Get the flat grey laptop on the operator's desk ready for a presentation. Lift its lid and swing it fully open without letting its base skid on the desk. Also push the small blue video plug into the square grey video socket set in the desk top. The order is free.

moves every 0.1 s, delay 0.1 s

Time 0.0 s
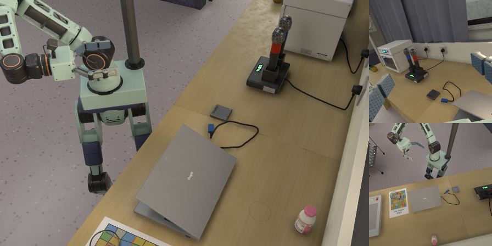C546 R447657472596508529529498404138e353636535

hold
R501502500500502501500
R503506500499504503500
R506513499499507506500
R509519497499511509500
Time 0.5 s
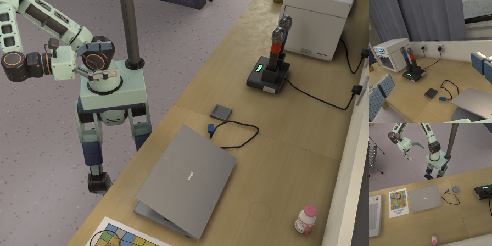C546 R448658472596511525525498403138e354635537

R511526494499513510500
R512532490498514510500
R512537484499514510500
R513542480500514510500
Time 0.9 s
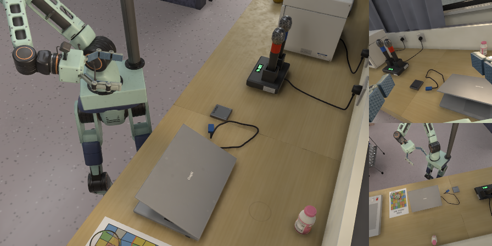C546 R453671468597525505506499400138e360629546

R512545477500512508500e507494489
R510546475500510506500e499499479
R507546475500509504500
R505546476500508503500
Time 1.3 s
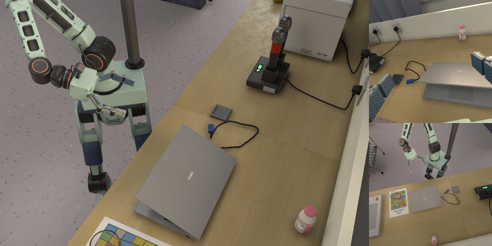C546 R457690459593534490489499401138e363627541

R504546476500508501500
R503546477501507500500
R503546478501507500500
R502546478500507499500
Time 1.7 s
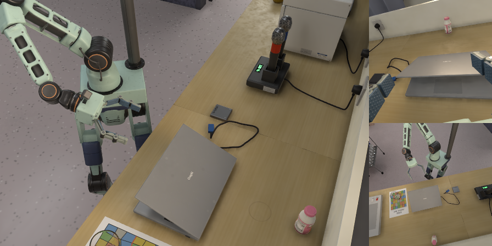C546 R459711449592535481479500402138e355635525

R502547479500507498500
R502547479499507498500
R504547480499507498500
R504546480499507498500
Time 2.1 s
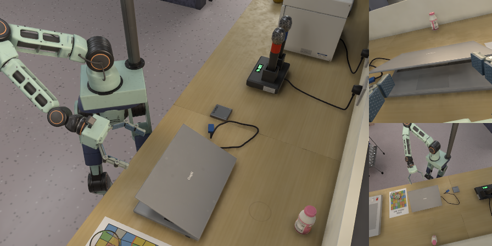C546 R460732440591531471470500405138e342659510

R503541483500507498500
R502531487500506499500
R502523489499505499500e495541498
R503521491499505499500e501526493
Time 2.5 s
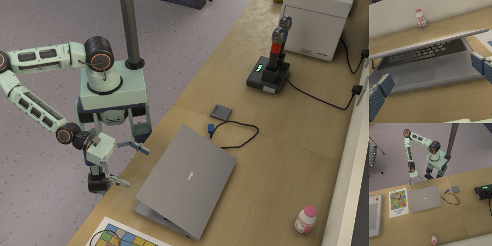C546 R461748433589528463462500408138e335687504

R502521491500505499500e506511487
R502521491500504499500e508502483
R501514493500503500500e507501487
R500506496
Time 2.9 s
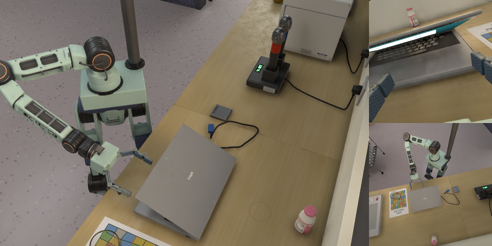C546 R462757429587525458456500410138e336694499

hold
hold
R508505496
R517510492
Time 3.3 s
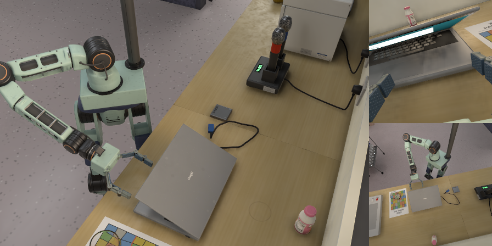C546 R462757429586526457456500410138e337694498

R526512489
R530510487e525496462
R534507485501500500500e534490457
R534504483e538482458
